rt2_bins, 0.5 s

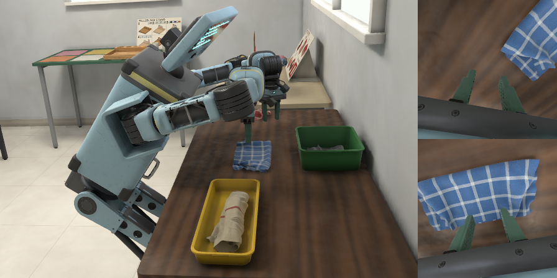R 411 -44 87, -1 1 -100, 0 -100 -1, 46. L 493 156 93, 0 0 -100, -91 -42 0, 40. Base. Camera 474 -1522 645, -13 93 -35, 99 12 -6

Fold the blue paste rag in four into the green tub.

0 117 138 128 128 126 128 149 127 131 127 128 128 58 161 128 128 128
